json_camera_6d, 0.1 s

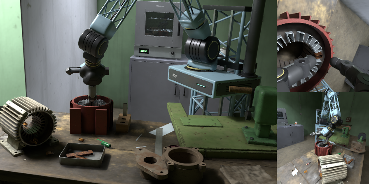R -201 4 1256, -14 65 75, -13 -76 64, 26, tips 0 -25 175, 30 122 159, 0 24 178, -30 124 157. Camera 505, 5 -96 -28
{"arm": {"position": [-0.201, 0.004, 1.256], "rotation": [-0.981, 0.003, -0.192, -0.127, -0.762, 0.636], "gripper": 0.026, "thumb": [0.000, -0.025, 0.175], "index": [0.030, 0.122, 0.159], "middle": [0.000, 0.024, 0.178], "ring": [-0.030, 0.124, 0.157]}}

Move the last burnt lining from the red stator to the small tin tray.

{"arm": {"position": [-0.201, 0.011, 1.258], "rotation": [-0.982, 0.010, -0.190, -0.131, -0.759, 0.637], "gripper": 0.017, "thumb": [0.000, -0.021, 0.176], "index": [0.030, 0.125, 0.157], "middle": [0.000, 0.018, 0.178], "ring": [-0.030, 0.124, 0.158]}}
